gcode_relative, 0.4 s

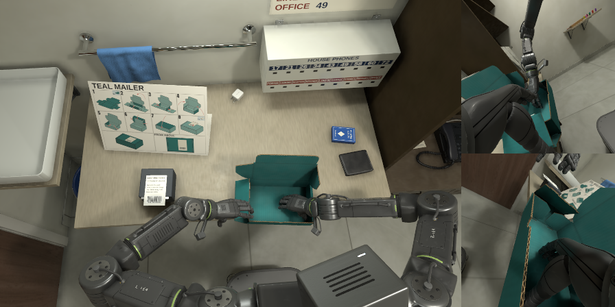R 377 -62 817, -2 -4 -100, 52 86 -5, 81, tips 13 -11 103, 18 89 104, 4 87 105, -11 90 102, -23 87 86. L 340 153 936, -11 -26 -96, -18 95 -24, 81, tips 14 17 100, 18 -92 103, 3 -96 102, -10 -96 99, -24 -94 82. Base. Camera 110 182 2052, 39 -2 -92, -7 -100 -1

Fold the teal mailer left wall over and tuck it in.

T1 M100 (middle) -0.9 2.7 0.4
T2 G91 G1 X36.5 Y-9.0 Z-19.2 A-14.6 B-6.0 C4.8 S80.6
T2 M100 (thumb) -1.1 -0.5 0.5
